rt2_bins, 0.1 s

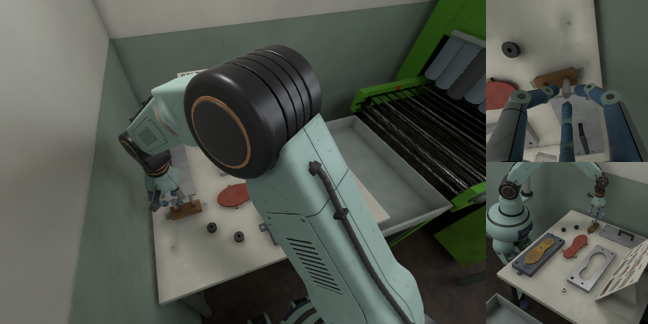R 440 282 943, 0 0 -100, 71 70 0, 28, tips 0 -22 146, 19 11 146, -19 11 147. Base. Head -19 50. Camera 46 185 1526, 61 -21 -76, -32 -95 0

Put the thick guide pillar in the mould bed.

0 128 128 124 128 128 128 204 128 128 128 128 128 128 128 128 128 128 128 128 128 128
